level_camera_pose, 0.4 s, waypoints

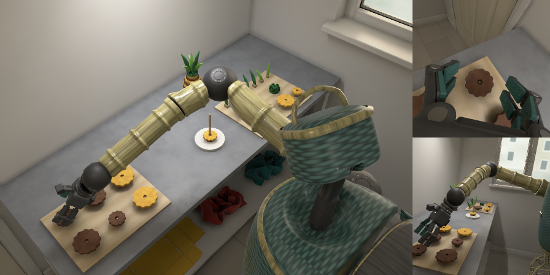R -487 1124 722, -64 77 -1, 1 1 100, 88. Base. Camera 1997, 0 73 68, 100 1 0
R378781431436577499501501600088 B500500500

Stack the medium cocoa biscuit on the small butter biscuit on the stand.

R372791431436577497497502600088
